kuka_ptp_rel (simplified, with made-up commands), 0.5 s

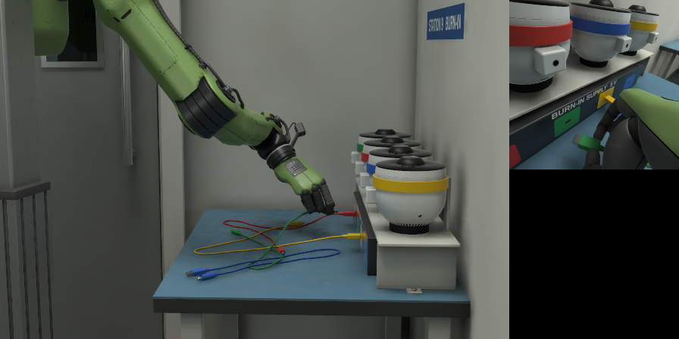R joints -11 41 90 -96 149, 311 -551 47, 28 -32 -91, -75 -66 0, 5, tips 18 33 106, 18 60 108, 6 45 62, -10 43 56. Torso joints 806. Base. Camera -1304 -927 406, 94 31 -16, 31 -95 -1

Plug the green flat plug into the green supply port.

PTP_REL {A1 13.47, A2 -3.78, A3 -20.62, A4 -3.56, A5 10.87}
GRIP(0.0)
SET_thumb({thumb_x -0.2, thumb_y -1.0, thumb_z 1.0})
